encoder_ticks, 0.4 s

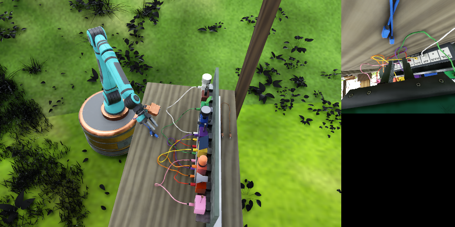R joints 45 -5 120 52 23 -64, 582 -428 908, 73 -30 -61, 38 93 0, 23. Base. Camera 882 -1327 2198, -13 62 -77, 97 23 2
2564,1986,3416,2639,2315,1320,23,0,0,2048

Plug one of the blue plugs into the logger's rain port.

2575,2003,3454,2898,2284,1052,23,0,0,2048
